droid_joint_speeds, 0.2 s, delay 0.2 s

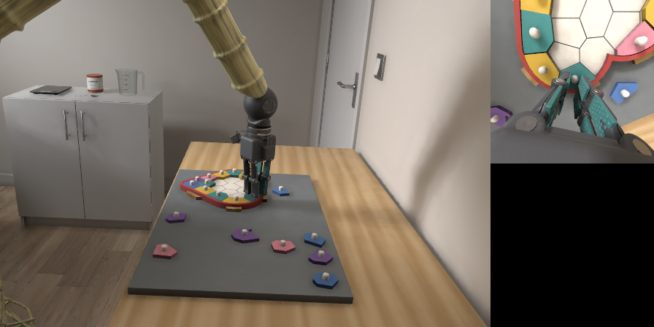R joints 130 9 -1 95 -8 -35 83, 790 -307 859, 0 0 -100, 99 11 0, 18. Torso joints 616. Base. Camera 163 -1203 1310, 52 79 -33, 84 -54 4

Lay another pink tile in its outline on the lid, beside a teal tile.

[0.23, 0.11, -0.06, 0.35, -0.13, 0.14, -0.05, 0.74, -0.002, 0.000, 0.000, 0.00]
